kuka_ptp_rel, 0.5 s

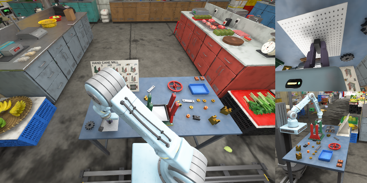R joints -58 49 -6 109 6 25 34, 348 393 64, 1 0 -100, -5 100 0, 13. Torso joints 595. Base. Head 0 49. Camera 18 184 779, 65 0 -76, 0 -100 0

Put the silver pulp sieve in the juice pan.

PTP_REL {A1 -0.44, A2 -2.18, A3 -0.53, A4 0.54, A5 -0.71, A6 1.89, A7 -0.26}
GRIP(7.0)
